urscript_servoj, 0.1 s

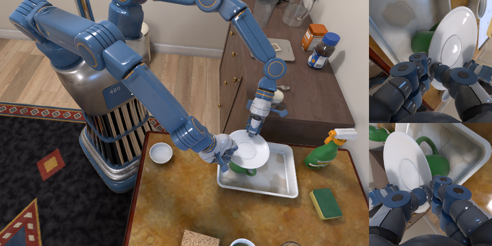R joints -16 77 -17 50 47 41 90, 691 75 882, 30 59 -75, -26 -71 -65, 0, tips 0 -9 114, 15 8 119, -15 7 119. L joints 18 66 5 52 21 50 82, 686 210 882, 33 -56 -76, 29 -71 65, 0, tips 0 9 114, 15 -8 120, -15 -6 119. Torso joints 174. Camera 861 -306 1568, -41 42 -81, 65 76 6
servoj([-0.2771, 1.3415, -0.3041, 0.8642, 0.8227, 0.7177, 1.5790]) # right
rq_move(255) # right
set_thumb([0.000, -0.009, 0.114]) # right
set_index([0.015, 0.008, 0.119]) # right
set_middle([-0.015, 0.007, 0.119]) # right
servoj([0.3188, 1.1481, 0.0902, 0.9005, 0.3618, 0.8713, 1.4337]) # left
rq_move(255) # left
set_thumb([0.000, 0.009, 0.114]) # left
set_index([0.015, -0.008, 0.120]) # left
set_middle([-0.015, -0.006, 0.119]) # left
set_torso([0.174])

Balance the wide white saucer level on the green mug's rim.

servoj([-0.2763, 1.3536, -0.3022, 0.8526, 0.8229, 0.7150, 1.5777]) # right
set_thumb([0.000, 0.007, 0.101]) # right
set_index([0.015, -0.014, 0.103]) # right
set_middle([-0.015, -0.012, 0.106]) # right
servoj([0.3155, 1.1704, 0.0862, 0.8693, 0.3616, 0.8899, 1.4454]) # left
set_thumb([0.000, -0.008, 0.099]) # left
set_index([0.015, 0.013, 0.105]) # left
set_middle([-0.015, 0.012, 0.106]) # left
